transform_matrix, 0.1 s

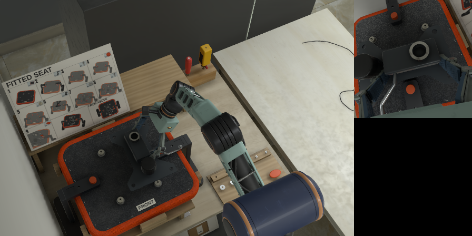R 547 183 306, 2 54 -84, 100 -2 1, 124. Base. Camera -265 526 1865, 46 -27 -84, -47 -88 3
matrix: 0.015 1.000 0.017 0.547 0.844 -0.022 0.536 0.183 0.536 0.007 -0.844 0.306; gripper: 0.124
base: 0.000 0.000 0.000

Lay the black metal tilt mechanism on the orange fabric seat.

matrix: 0.005 1.000 0.001 0.543 0.839 -0.005 0.544 0.194 0.544 -0.002 -0.839 0.293; gripper: 0.111
